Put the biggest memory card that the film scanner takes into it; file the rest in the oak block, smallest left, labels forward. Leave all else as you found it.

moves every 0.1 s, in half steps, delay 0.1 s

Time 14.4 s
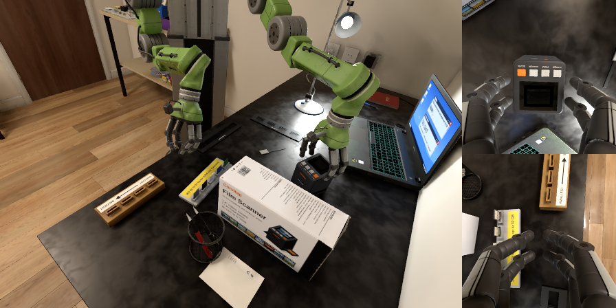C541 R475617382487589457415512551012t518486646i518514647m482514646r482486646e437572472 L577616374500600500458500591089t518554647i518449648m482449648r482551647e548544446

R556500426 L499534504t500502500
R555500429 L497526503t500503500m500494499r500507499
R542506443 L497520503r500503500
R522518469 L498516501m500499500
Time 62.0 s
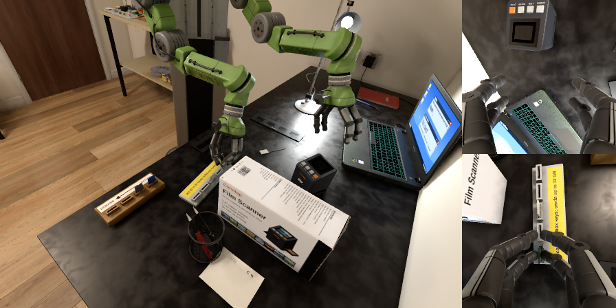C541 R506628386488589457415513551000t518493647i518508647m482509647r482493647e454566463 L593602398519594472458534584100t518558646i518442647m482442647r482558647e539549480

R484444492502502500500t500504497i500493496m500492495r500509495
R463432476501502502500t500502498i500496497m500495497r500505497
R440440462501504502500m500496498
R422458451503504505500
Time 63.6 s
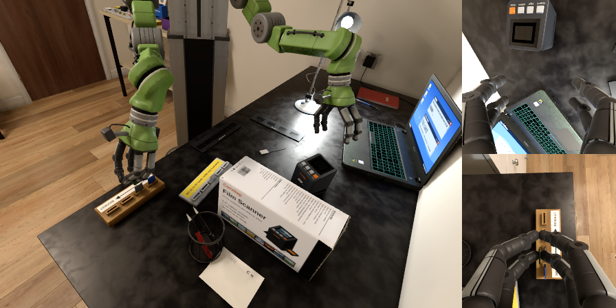C541 R445612347475590465420501560000t518494646i518507646m482508646r482493647e440561443 L593602397519594472458534584100t518558646i518442647m482442647r482558647e539549480

R480520491
hold
hold
hold
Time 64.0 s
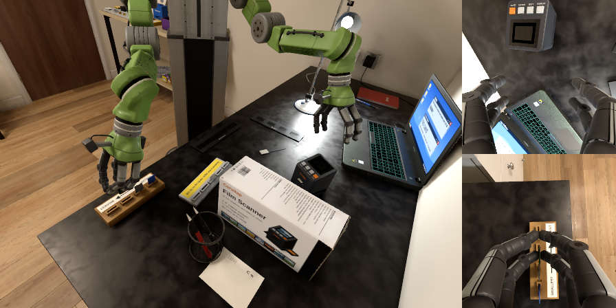C541 R439616343474590465421500561000t518494646i518507646m482508646r482493647e438560440 L593602397519594472458534584100t518558646i518442647m482442647r482558647e539549480

hold
hold
R498516500
R499532498
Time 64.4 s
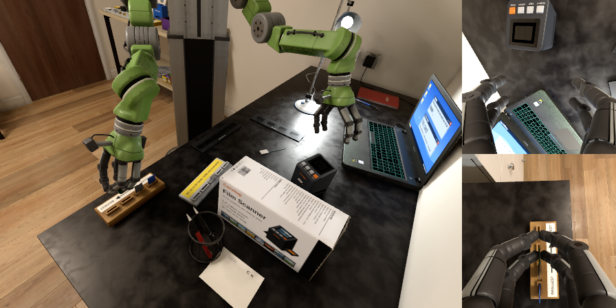C541 R439617343474590465421500561000t518494646i518507646m482508646r482493647e438560440 L593602398519594472458534584100t518558646i518442647m482442647r482558647e539549480

R500532498499500498500
R500526500
R500522502
R499518504
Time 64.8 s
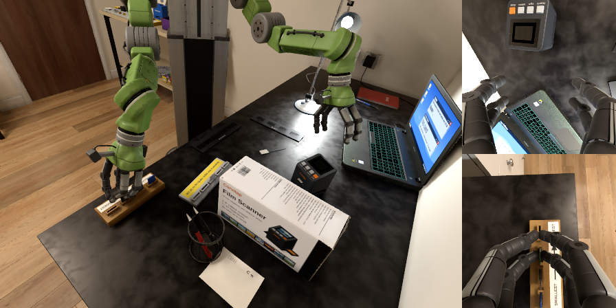C541 R439624342475590465421501561000t518494646i518507646m482508646r482493647e438560440 L593602397519594472458534584100t518558646i518442647m482442647r482558647e539549480

R499510504500500500500
R500502502
hold
hold
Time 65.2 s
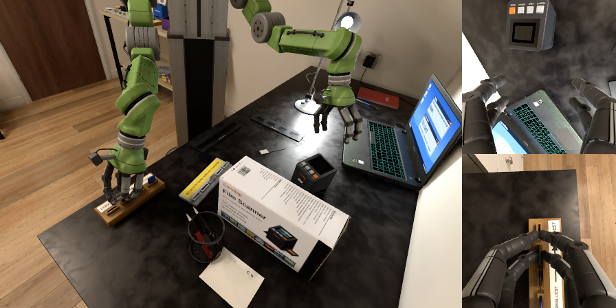C541 R439625343474590465421501561000t518494646i518507646m482508646r482493646e438560440 L593602398519594472458534584100t518558646i518442647m482442647r482558647e539549480

Ri500497499
Rt500500499i500499500m500498499r500501499
Rt500495500i500504500m500503499r500496499
Rt500492500i500507500m500506500r500493500
Ri500507501m500506501r500493501
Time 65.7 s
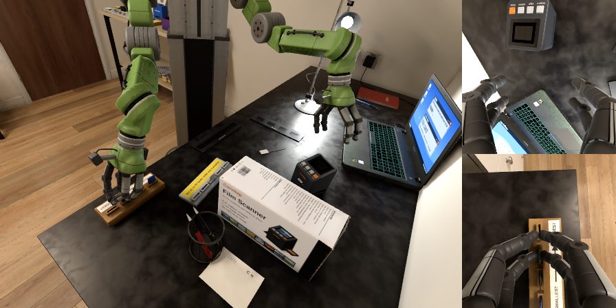C541 R439625343474590465421501561000t518492646i518507646m482509646r482492646e438560440 L593602397519594472458534584100t518558646i518442647m482442647r482558647e539549480

Ri500505501m500504501r500495501
R500494502
R503476503
R515456508
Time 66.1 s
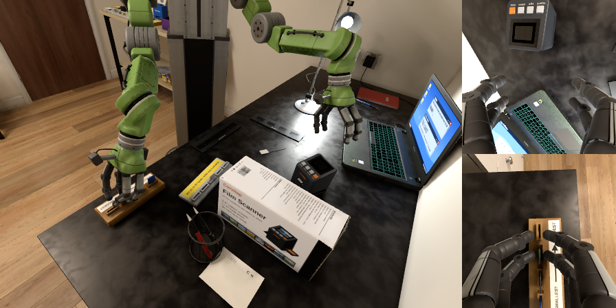C541 R439624343474590465421501561012t518486646i518514647m482514647r482486647e438560440 L593602397519594472458534584100t518558646i518442647m482442647r482558647e539549480

R544454524499498498500
R574462540497496495500
R591474546497494495500
R597486548497494495500
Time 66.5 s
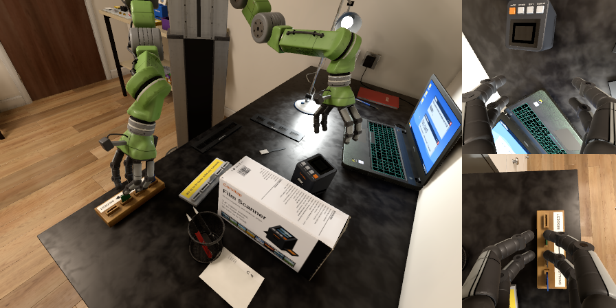C541 R449616347477590463420504559013t518486646i518514647m482514647r482485647e440561444 L592602397519594472458534584100t518558646i518442647m482442647r482558647e539549480

R599496550497494495500
R599500548497494495500
R599502548497494495500
R597502548498494493500
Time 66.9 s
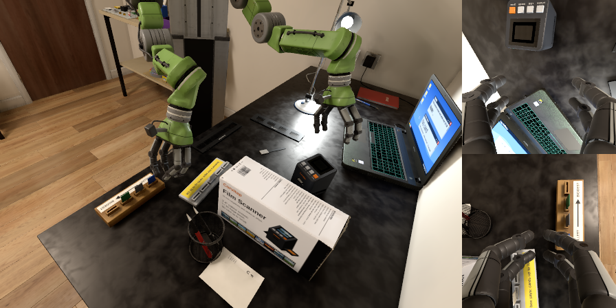C541 R471615357481590460417507556013t518486646i518514647m482514647r482485647e446563451 L593602398519594472458534584100t518558646i518442647m482442647r482558647e539549480

R593510549498494493500
R586518545497494495500
R559526529
R529530516499498498500
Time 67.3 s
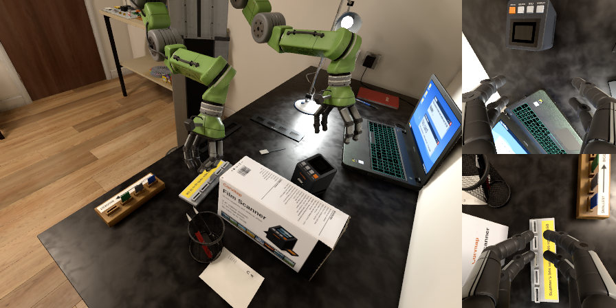C541 R493618368486589457415512551013t518485646i518514647m482514647r482485647e453563455 L593602398519594472458534584100t518558646i518442647m482442647r482558647e539549480

R507520506
R500506502
R498500501500498498500
hold
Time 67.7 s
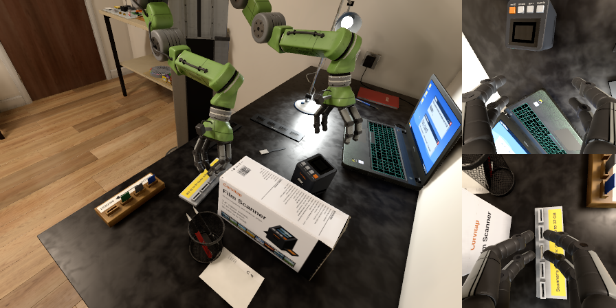C541 R496621369487589456415513551013t518485646i518514647m482514647r482485647e453563455 L593602397519594472458534584100t518558646i518442647m482442647r482558647e539549480

hold
R498512500
R498528500
R498530500
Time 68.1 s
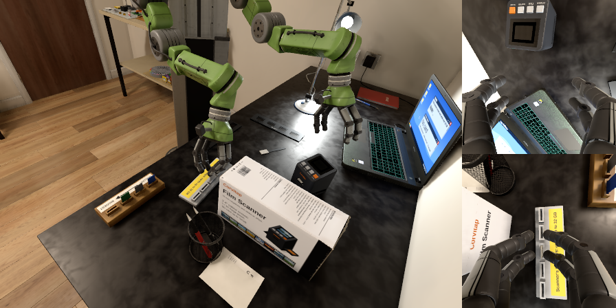C541 R496624369488589457415513550013t518485646i518514647m482514647r482485647e453563455 L593602398519594472458534584100t518558646i518442647m482442647r482558647e539549480

R498524501
R497516503
hold
hold
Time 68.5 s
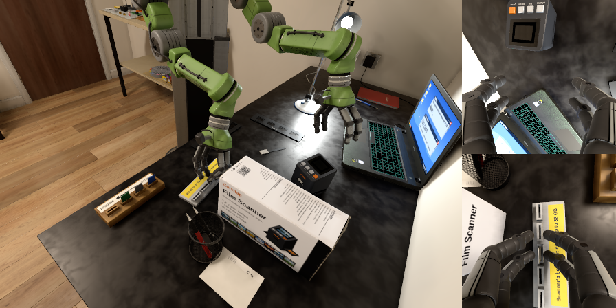C541 R496628369488589456415513550013t518485646i518514647m482514647r482485647e453564455 L593602398519594472458534584100t518558646i518442647m482442647r482558647e539549480

hold
Rt500504501i500495500m500495500r500506500
hold
Rt500505500i500495500m500494500r500506500
R498498501t500506500i500494500m500494500r500506500
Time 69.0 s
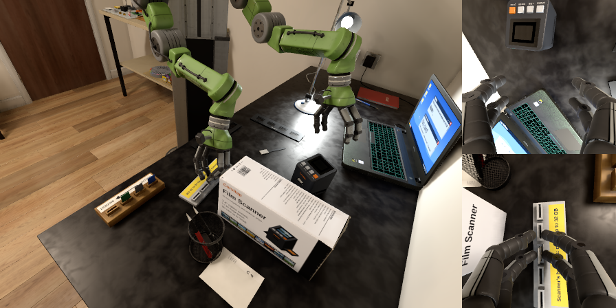C541 R496628369488589456415513550005t518489647i518511647m482510647r482490647e453564455 L593602398519594472458534584100t518558646i518442647m482442647r482558647e539549480

Rt500506500i500495500m500494500r500505500
Rt500501499i500499499m500498499r500502499
R498488501t500502498i500495497m500493496r500507496
R498468501t500505496i500491495m500489494r500511494
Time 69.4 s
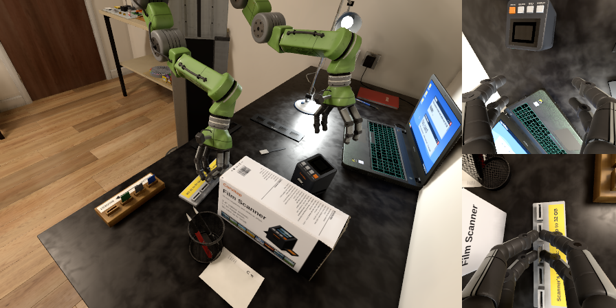C541 R496628369488589457415513550000t518493647i518507647m482508647r482492647e453564455 L593602398519594472458534584100t518558646i518442647m482442647r482558647e539549480

R487448495i500491496
R467438485502502500500t500501500i500497499m500495498r500505498
R445440472503504503500t500501500
R429458463503504505500
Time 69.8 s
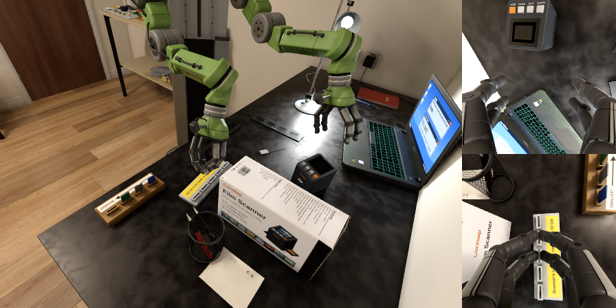C541 R489615366487590458415512551000t518493646i518506646m482507647r482493647e451563454 L593602398519594472458534584100t518558646i518442647m482442647r482558647e539549480

R418474456503506505500
R412486455503506505500
R411490452503504505500
R412496455503504505500
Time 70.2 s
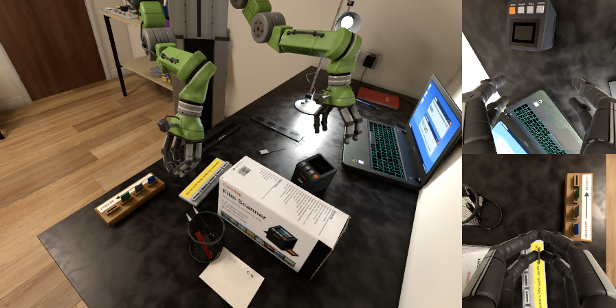C541 R473612357483590460417508554000t518493646i518506646m482507647r482493647e448562450 L593602397519594472458534584100t518558646i518442647m482442647r482558647e539549480

R412496455501506504500
R412498455501506504500
R412498455503504505500
R412500457503504505500
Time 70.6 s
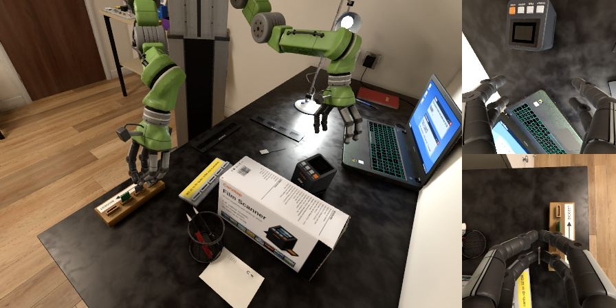C541 R452612345478590463418504558000t518493646i518506646m482507647r482493647e442559442 L593602398519594472458534584100t518558646i518442647m482442647r482558647e539549480

R414500455500506506500
R420504459501506504500
R438510470501504502500
R461518482
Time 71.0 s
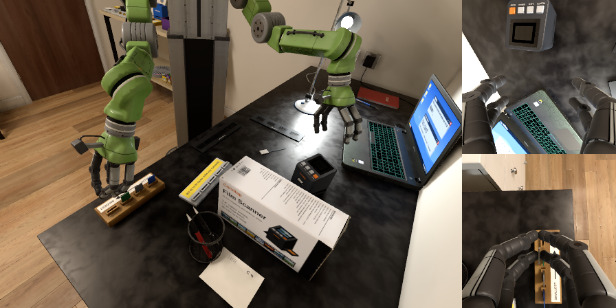C541 R436613337475590465421501561000t518493646i518506646m482507647r482493647e438556435 L593602397519594472458534584100t518558646i518442647m482442647r482558647e539549480

R483518494500500502500
hold
hold
hold
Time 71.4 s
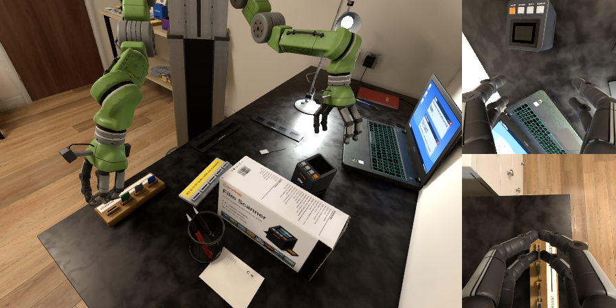C541 R432616335474590466421500561000t518493646i518506646m482507647r482493647e437554433 L593602398519594472458534584100t518558646i518442647m482442647r482558647e538549480

hold
R500516500498500500500
R500532498499500498500
R500534498499500498500
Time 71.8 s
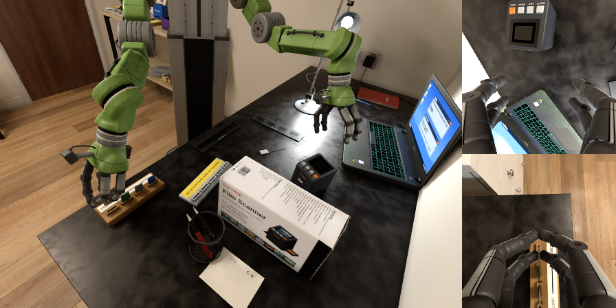C541 R433618335474590465421500561000t518493646i518506646m482507647r482493647e437555433 L593602398519594472458534584100t518558646i518442647m482442647r482558647e539549480

R500528500
R500522502
R501518504
R499508504
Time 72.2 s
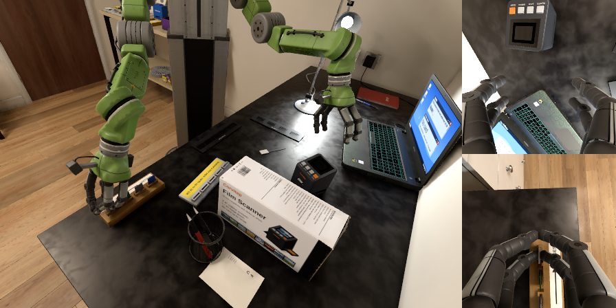C541 R433624334474590465421501561000t518493646i518506646m482507647r482493647e437554432 L593602397519594472458534584100t518558646i518442647m482442647r482558647e538549480

hold
hold
R500500502
Rm500495498r500505498
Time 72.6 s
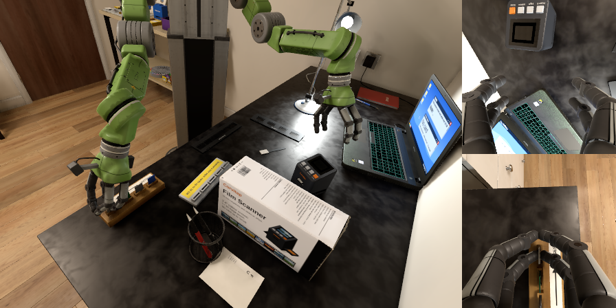C541 R433625334474590465421501561000t518493646i518506646m482507647r482493647e437554432 L593602398519594472458534584100t518558646i518442647m482442647r482558647e539549480

Rt500497500i500502500m500500499r500500499
Rt500489501i500512501m500510500r500490500
Rt500483501i500518501m500517500r500483500
Rt500486500m500516500r500484500
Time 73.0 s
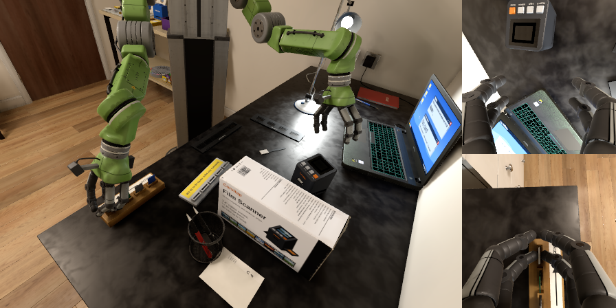C541 R433625334474590465421501561016t518483647i518515647m482515646r482485646e437554432 L593602397519594472458534584100t518558646i518442647m482442647r482558647e539549480

Ri500510500m500510500r500490500
hold
hold
R500494502
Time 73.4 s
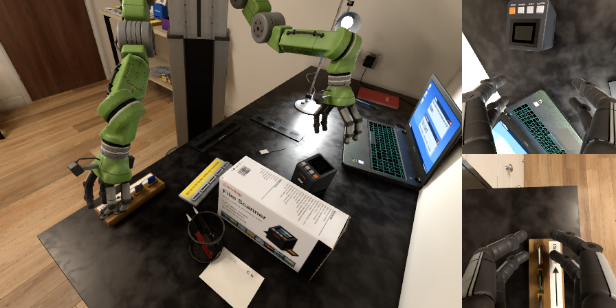C541 R433625334474590465421501561033t518475646i518525647m482525646r482476646e437554432 L593602397519594472458534584100t518558646i518442647m482442647r482558647e538549480

R499476504
R501456513
R506452543
R512458575e497544569
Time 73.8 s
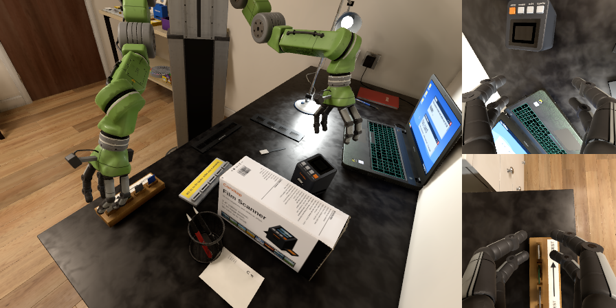C541 R434618338475590464421502561034t518475646i518525647m482525646r482475646e436557437 L593602397519594472458534584100t518558646i518442647m482442647r482558647e539549480

R514464597e497548584
R517470603e496540588
R517474603e493530585
R519476604e492524580
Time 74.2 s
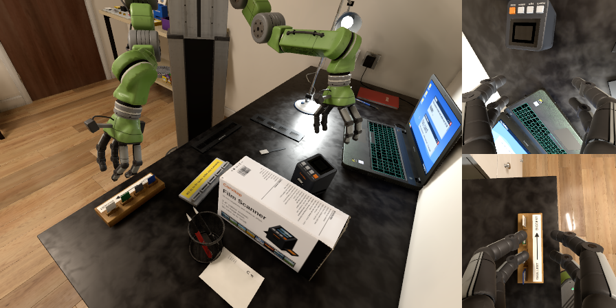C541 R437611360475590464420502561034t518475646i518525647m482525646r482475646e435567457 L593602398519594472458534584100t518558646i518442647m482442647r482558647e539549480

R518476600e491520574
R515478593
R512482573
R507488551
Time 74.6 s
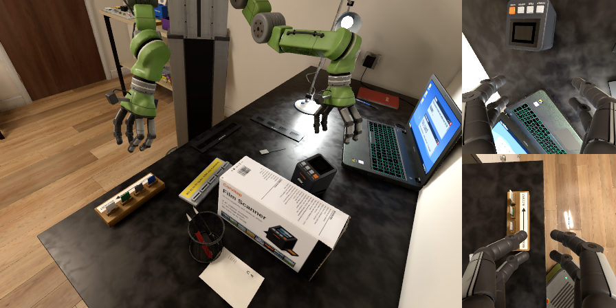C541 R440606377475590464420502561034t518475646i518525647m482525646r482475646e433570469 L593602398519594472458534584100t518558646i518442647m482442647r482558647e539549480

R501494527
hold
R500500502
hold
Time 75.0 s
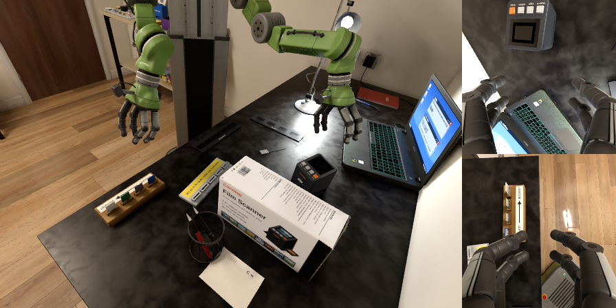C541 R441605382475590464421502561034t518475646i518525647m482525646r482475646e432570474 L593602397519594472458534584100t518558646i518442647m482442647r482558647e539549480

hold
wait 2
R499500504
hold
hold
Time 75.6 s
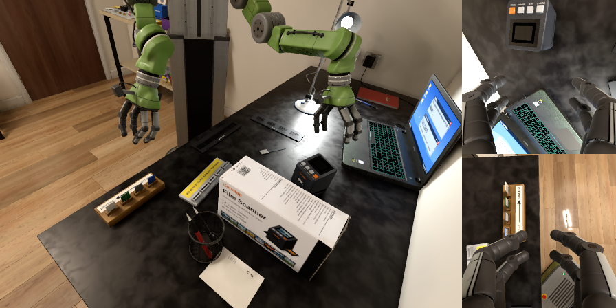C541 R441605382474590465421501561034t518475646i518525647m482525646r482475646e432570474 L593602398519594472458534584100t518558646i518442647m482442647r482558647e539549480

hold
hold
hold
hold
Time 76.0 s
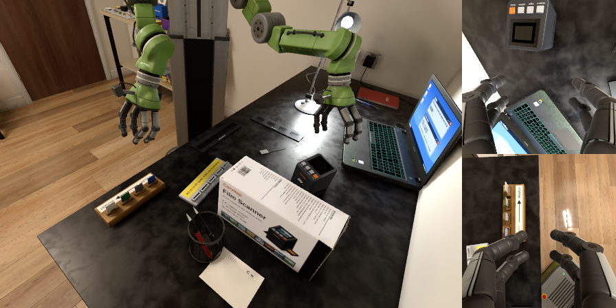C541 R441605382474590465421501561034t518475646i518525647m482525646r482475646e432570474 L593602397519594472458534584100t518558646i518442647m482442647r482558647e539549480

hold
hold
hold
hold
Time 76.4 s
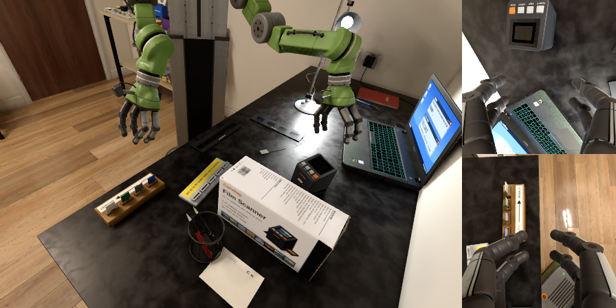C541 R441605382474590465421501561034t518475646i518525647m482525646r482475646e432570474 L593602398519594472458534584100t518558646i518442647m482442647r482558647e539549480

done
